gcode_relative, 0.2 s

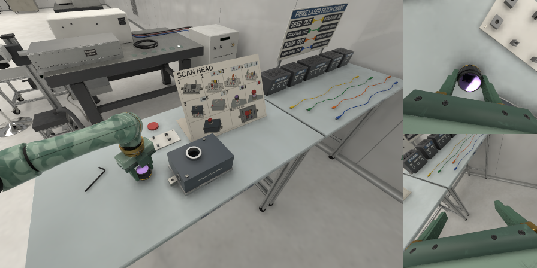R 431 -566 187, 72 -26 -65, -34 -94 0, 110. L 467 233 25, -1 0 -100, 82 -57 -1, 51. Base. Camera 143 6 532, 72 5 -69, 7 -100 0

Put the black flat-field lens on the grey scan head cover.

T2 G91 G1 X0.2 Y0.1 Z0.7 A0.0 B-0.1 C0.0 S41.2
